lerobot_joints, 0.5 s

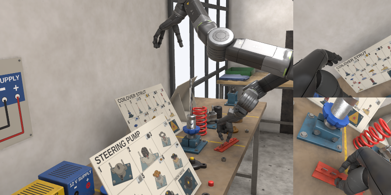R joints 55 16 -89 113 19 -110 109, 366 -15 49, 0 0 -100, 93 -36 0, 6, tips 15 31 124, 16 61 125, 6 44 74, -10 40 66, -21 39 59. L joints 105 3 -50 51 46 -101 35, 614 48 501, 0 0 -100, -100 0 0, 96, tips 15 12 123, 21 -106 124, 4 -106 125, -13 -107 122, -28 -104 102. Torso joints 320. Base. Camera 78 1254 567, 47 -85 -23, -88 -48 -5
{"right_j1.pos": 55.0, "right_j2.pos": 15.7, "right_j3.pos": -89.1, "right_j4.pos": 113.1, "right_j5.pos": 19.5, "right_j6.pos": -110.0, "right_j7.pos": 108.8, "right_grip.pos": 6, "right_thumb_x.pos": 14.9, "right_thumb_y.pos": 31.5, "right_thumb_z.pos": 124.2, "right_index_x.pos": 15.6, "right_index_y.pos": 61.0, "right_index_z.pos": 125.3, "right_middle_x.pos": 5.9, "right_middle_y.pos": 44.1, "right_middle_z.pos": 74.4, "right_ring_x.pos": -9.9, "right_ring_y.pos": 40.1, "right_ring_z.pos": 66.0, "right_little_x.pos": -21.0, "right_little_y.pos": 39.3, "right_little_z.pos": 59.4, "left_j1.pos": 104.7, "left_j2.pos": 2.6, "left_j3.pos": -49.8, "left_j4.pos": 50.9, "left_j5.pos": 46.4, "left_j6.pos": -101.3, "left_j7.pos": 35.1, "left_grip.pos": 100, "left_thumb_x.pos": 15.1, "left_thumb_y.pos": 12.0, "left_thumb_z.pos": 123.1, "left_index_x.pos": 21.1, "left_index_y.pos": -105.7, "left_index_z.pos": 124.2, "left_middle_x.pos": 4.0, "left_middle_y.pos": -106.2, "left_middle_z.pos": 125.3, "left_ring_x.pos": -12.5, "left_ring_y.pos": -106.9, "left_ring_z.pos": 121.5, "left_little_x.pos": -28.1, "left_little_y.pos": -104.4, "left_little_z.pos": 102.2, "t1.pos": 320.2, "forward.pos": 0.0, "left.pos": 0.0, "turn_left.pos": 0.0}

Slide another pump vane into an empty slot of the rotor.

{"right_j1.pos": 53.9, "right_j2.pos": 15.1, "right_j3.pos": -90.0, "right_j4.pos": 109.1, "right_j5.pos": 17.9, "right_j6.pos": -106.6, "right_j7.pos": 108.4, "right_grip.pos": 6, "right_thumb_x.pos": 15.2, "right_thumb_y.pos": 32.4, "right_thumb_z.pos": 123.7, "right_index_x.pos": 15.5, "right_index_y.pos": 62.1, "right_index_z.pos": 125.5, "right_middle_x.pos": 5.8, "right_middle_y.pos": 43.5, "right_middle_z.pos": 74.7, "right_ring_x.pos": -10.0, "right_ring_y.pos": 40.0, "right_ring_z.pos": 66.0, "right_little_x.pos": -21.0, "right_little_y.pos": 38.7, "right_little_z.pos": 59.5, "left_j1.pos": 104.7, "left_j2.pos": 2.6, "left_j3.pos": -49.8, "left_j4.pos": 50.9, "left_j5.pos": 46.4, "left_j6.pos": -101.3, "left_j7.pos": 35.1, "left_grip.pos": 100, "left_thumb_x.pos": 15.1, "left_thumb_y.pos": 12.0, "left_thumb_z.pos": 123.1, "left_index_x.pos": 21.1, "left_index_y.pos": -105.7, "left_index_z.pos": 124.2, "left_middle_x.pos": 4.0, "left_middle_y.pos": -106.2, "left_middle_z.pos": 125.3, "left_ring_x.pos": -12.5, "left_ring_y.pos": -106.9, "left_ring_z.pos": 121.5, "left_little_x.pos": -28.1, "left_little_y.pos": -104.4, "left_little_z.pos": 102.2, "t1.pos": 320.2, "forward.pos": 0.0, "left.pos": -0.1, "turn_left.pos": 0.0}
